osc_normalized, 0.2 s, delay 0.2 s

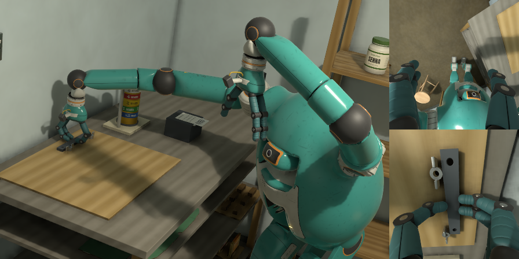R 530 -631 815, -1 -2 -100, 54 -84 1, 18, tips 0 -20 129, 12 15 130, -12 15 130. L 423 121 1205, 0 0 -100, 0 -100 0, 126, tips 0 75 145, 12 -74 147, -12 -74 147. Base. Camera 1378 1222 1774, -55 -74 -39, -83 53 15

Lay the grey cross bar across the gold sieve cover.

[-0.011, 0.002, 0.237, 0.000, 0.000, 0.000, 0.96, 0.000, 0.000, 0.000, 0.000, 0.000, 0.000, 0.000, 0.000, 0.000, 0.000, 0.000, 0.000, 0.000, 0.000, 0.000, -1.00, 0.000, 0.000, 0.000, 0.000, 0.000, 0.000, 0.000, 0.000, 0.000, 0.000, 0.000, 0.000]
